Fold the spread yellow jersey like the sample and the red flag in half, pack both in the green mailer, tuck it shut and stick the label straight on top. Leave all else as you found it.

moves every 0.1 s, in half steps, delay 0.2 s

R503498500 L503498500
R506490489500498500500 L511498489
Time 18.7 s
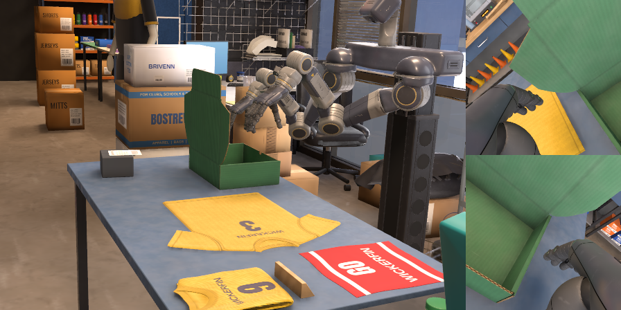C513 R513617825501600500409501459096t515488623i521606624m504606625r487607622l472604602e577619875 L530593730500600500591500541096t515512623i521394624m504394625r487393622l472396602e594594778

R513480473500494500500 L524496473500498500500
R520466455500492500500 L539494455
R524454439501490501500 L551492440501496501500
R528450432501486501500 L556492435501496501500
R528448432499486501500e436444496 L558492433500496500500e482486479
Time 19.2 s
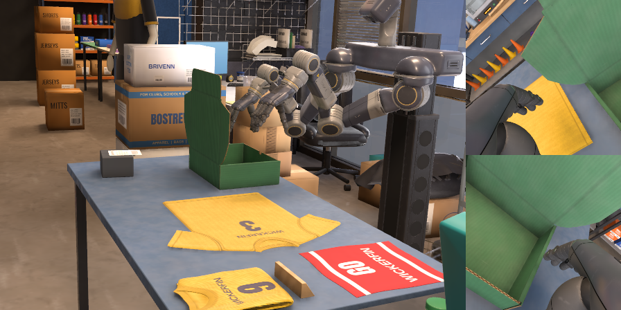C513 R515612818501600500411501455096t515488623i521606624m504606625r487607622l472604602e572616875 L536592723500600500591500542096t515512623i521394624m504394625r487393622l472396602e593594776

R528448432497486500500e436420513 L556490435500496500500e479462496
R528450432499486499500e436412505 L556490435500494500500e479446502
R527450433500488500500e441414492 L556490435e473450487
R528450432500488500500e443420478 L558490433499496499500e473450479
R527456439500488500500e455428478 L551492440499496499500e476452479
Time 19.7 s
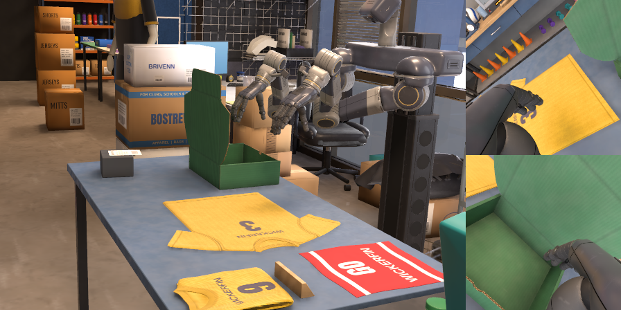C513 R522598799500600500417500444096t515488623i521606624m504606625r487607622l472604602e554598874 L551590705499600500589500546096t515512623i521394624m504394625r487393622l472396602e588587772

R520464452500490500500e467444479 L541494453500496500500e483456483
R514476472499494499500e483470483 L527496473e487468490
L513498490
R503498500499500501500
hold
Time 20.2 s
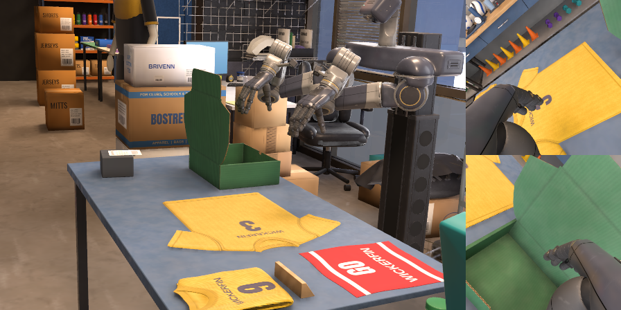C513 R527589787500600500423500437096t515488623i521606624m504606625r487607622l472604602e543581868 L561589692500600500587500549096t515512623i521394624m504394625r487393622l472396602e582575768

hold
hold
hold
R504498499 L504498499
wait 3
B500503500
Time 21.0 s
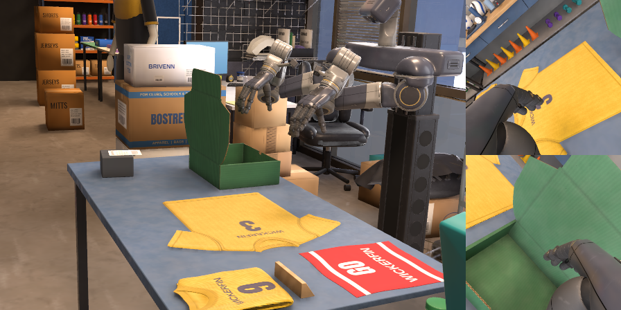C513 R527589787500600500422500437096t515488623i521606624m504606625r487607622l472604602e543581868 L561589692500600500587500549096t515512623i521394624m504394625r487393622l472396602e582575767

B501513500
B503525500
B505537500
B505547500
B506554500
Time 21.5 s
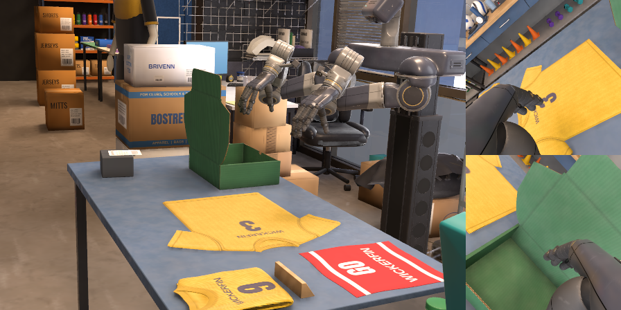C513 R529589781500600499422499437096t515488623i521606624m504606625r487607622l472604602e544581863 L564588686500600500587500549096t515512623i521394624m504394625r487393622l472396602e584575762

B507559500
B507561500
B506561500
B506558501
R503498500 B506553501
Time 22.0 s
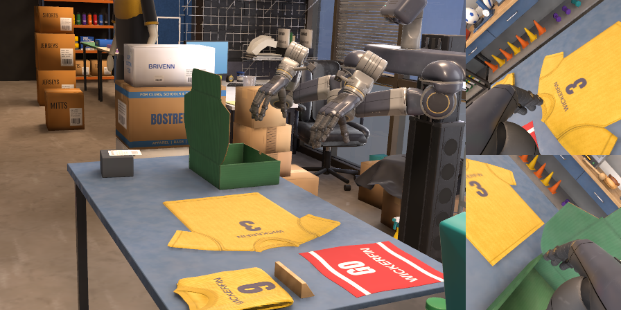C513 R539589749500600500422500437096t515488623i521606624m504606625r487607622l472604602e553581834 L574589655500600500587500549096t515512623i521394624m504394625r487393622l472396602e593575733

B505546500
B504537500
B503525500
B502513500
B502506500
